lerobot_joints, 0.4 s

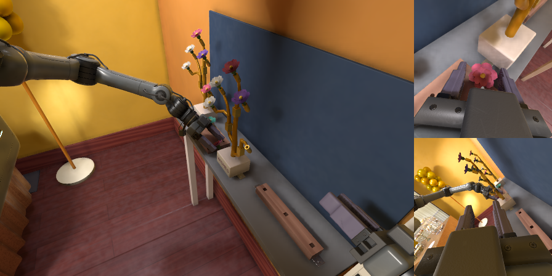R joints 72 45 -76 46 -66 80 48, 608 -275 267, 7 100 -1, 85 -7 -52, 36. L joints 51 51 -75 81 -23 12 52, 612 201 42, 47 -68 -56, -83 -56 -3, 59. Torso joints 417. Base. Camera 304 -388 616, 32 70 -64, 90 -43 -3
{"right_j1.pos": 72.3, "right_j2.pos": 44.9, "right_j3.pos": -76.3, "right_j4.pos": 45.8, "right_j5.pos": -65.7, "right_j6.pos": 79.5, "right_j7.pos": 47.7, "right_grip.pos": 38, "left_j1.pos": 50.6, "left_j2.pos": 51.0, "left_j3.pos": -74.9, "left_j4.pos": 81.0, "left_j5.pos": -23.3, "left_j6.pos": 12.3, "left_j7.pos": 52.4, "left_grip.pos": 63, "t1.pos": 417.3, "forward.pos": 0.0, "left.pos": 0.0, "turn_left.pos": 0.0}

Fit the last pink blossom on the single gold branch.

{"right_j1.pos": 72.3, "right_j2.pos": 44.9, "right_j3.pos": -76.3, "right_j4.pos": 45.8, "right_j5.pos": -65.7, "right_j6.pos": 79.5, "right_j7.pos": 47.7, "right_grip.pos": 38, "left_j1.pos": 50.6, "left_j2.pos": 50.9, "left_j3.pos": -74.8, "left_j4.pos": 81.0, "left_j5.pos": -23.3, "left_j6.pos": 12.3, "left_j7.pos": 52.4, "left_grip.pos": 57, "t1.pos": 417.3, "forward.pos": 0.0, "left.pos": 0.0, "turn_left.pos": 0.0}
